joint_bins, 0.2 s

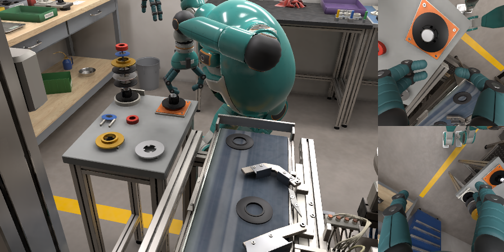R joints 27 145 38 114 -29 90 141, 317 -194 272, 0 0 -100, 0 100 0, 126, tips 0 -75 146, 12 74 147, -12 74 147. L joints 116 81 -66 135 -70 91 -109, 358 187 92, -1 1 -100, -98 18 1, 48, tips 0 33 130, 12 -32 131, -12 -32 131. Torso joints 380. Base. Camera 831 1094 597, -40 -74 -53, -88 47 0

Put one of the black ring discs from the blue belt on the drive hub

128 128 128 128 128 128 128 255 128 128 128 128 128 128 128 128 128 122 153 129 137 131 124 170 98 128 128 128 128 128 128 128 128 128 128 128 128 128
